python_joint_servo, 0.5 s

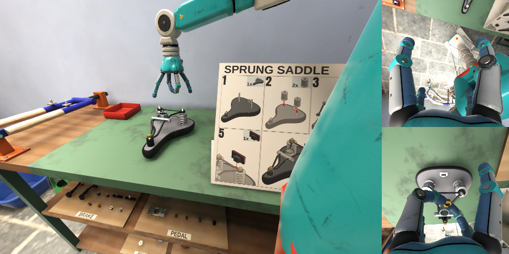R joints 84 68 -91 78 -77 76 44, 527 -407 154, 0 1 -100, -94 34 1, 8, tips 0 -7 110, 76 0 122, 0 15 110, -76 0 122. L joints 134 21 -82 43 -51 113 -32, 420 -9 525, 0 0 -100, 0 -100 0, 126, tips 0 73 123, 73 0 123, 0 -73 123, -73 0 123. Torso joints 516. Base. Head -49 29. Camera 137 -68 277, 58 -66 -48, -75 -66 0
right.servo_j([1.463, 1.194, -1.584, 1.368, -1.339, 1.321, 0.771])
right.gripper.move(0.008)
right.move_thumb(0.000, -0.007, 0.110)
right.move_index(0.076, 0.000, 0.122)
right.move_middle(0.000, 0.015, 0.110)
right.move_ring(-0.076, 0.000, 0.122)
left.servo_j([2.338, 0.361, -1.435, 0.752, -0.897, 1.965, -0.563])
left.gripper.move(0.126)
left.move_thumb(0.000, 0.073, 0.123)
left.move_index(0.073, 0.000, 0.123)
left.move_middle(0.000, -0.073, 0.123)
left.move_ring(-0.073, 0.000, 0.123)
torso.move(0.516)
base.move(0.000, 0.000, 0.000)
head.move(-0.850, 0.498)

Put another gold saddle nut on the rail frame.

right.servo_j([1.450, 0.996, -1.581, 1.199, -1.353, 1.299, 0.854])
right.gripper.move(0.000)
right.move_thumb(0.000, -0.001, 0.105)
right.move_index(0.075, 0.000, 0.122)
right.move_middle(0.000, 0.004, 0.104)
left.servo_j([2.338, 0.362, -1.434, 0.754, -0.896, 1.965, -0.562])
